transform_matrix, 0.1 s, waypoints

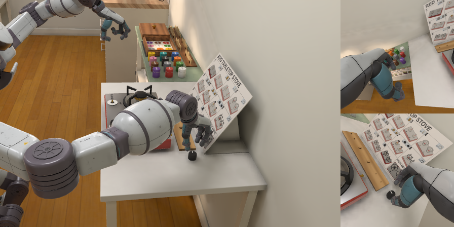R 909 -226 73, 0 0 -100, 87 50 0, 43, tips 21 26 153, 34 90 155, 9 90 154. L 643 415 243, 1 0 -100, -94 -34 -1, 30, tips 24 -23 134, 24 -93 136, 9 -54 92. Base. Camera 576 -1195 843, 19 82 -53, 98 -18 8
right matrix: -0.498 0.867 -0.003 0.909 0.867 0.498 0.002 -0.226 0.003 -0.002 -1.000 0.073; gripper: 0.043; thumb: 0.021 0.026 0.153; index: 0.034 0.090 0.155; middle: 0.009 0.090 0.154
left matrix: 0.341 -0.940 0.006 0.643 -0.940 -0.341 0.000 0.415 0.002 -0.006 -1.000 0.243; gripper: 0.030; thumb: 0.024 -0.023 0.134; index: 0.024 -0.093 0.136; middle: 0.009 -0.054 0.092
base: 0.000 0.000 0.000

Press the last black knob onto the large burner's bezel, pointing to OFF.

right matrix: -0.502 0.865 -0.001 0.909 0.865 0.502 -0.001 -0.226 -0.001 -0.002 -1.000 0.069; middle: 0.009 0.089 0.155
left gripper: 0.031
base: 0.000 0.000 0.001
